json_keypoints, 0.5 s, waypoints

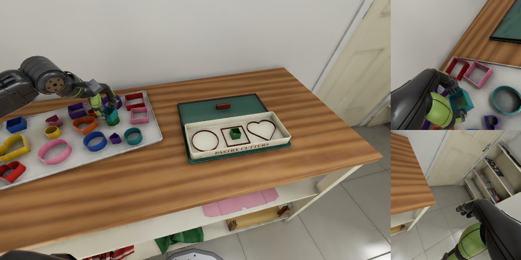R 329 -483 271, 1 0 -100, 87 -49 1, 96, tips 15 -12 123, 21 106 124, 4 106 125, -13 107 122, -28 104 102. L 495 385 101, 0 0 -100, -100 5 0, 34, tips 15 -23 124, 23 -72 126, 6 -72 125, -10 -42 56, -22 -42 51. Base. Head 10 48. Camera 97 13 516, 66 12 -75, 17 -98 0
{"right": {"points": [327.5, -482.6, 391.1, 277.9, -454.5, 270.6, 379.3, -510.8, 271.6], "thumb": [14.9, -12.0, 123.1], "index": [21.1, 105.7, 124.2], "middle": [4.0, 106.3, 125.3], "ring": [-12.5, 106.7, 121.6], "little": [-28.1, 104.4, 102.2]}, "left": {"points": [495.9, 385.1, 221.3, 468.2, 386.8, 101.4, 522.5, 384.0, 101.1], "thumb": [15.4, -22.5, 124.3], "index": [23.3, -71.7, 125.5], "middle": [6.2, -72.1, 125.2], "ring": [-9.9, -42.3, 56.0], "little": [-21.8, -41.7, 51.0]}, "base": [0.0, 0.0, 0.000], "head": [0.174, 0.842]}

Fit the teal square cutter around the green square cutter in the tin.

{"right": {"points": [328.0, -483.1, 390.5, 278.4, -455.0, 270.0, 379.8, -511.3, 271.0]}, "left": {"points": [516.3, 187.4, 221.0, 499.0, 197.3, 101.0, 532.6, 175.9, 101.0], "thumb": [16.2, -35.0, 121.8], "index": [22.5, -64.3, 124.2], "middle": [6.0, -66.1, 123.5], "ring": [-10.4, -41.8, 56.6], "little": [-21.3, -41.3, 51.3]}}
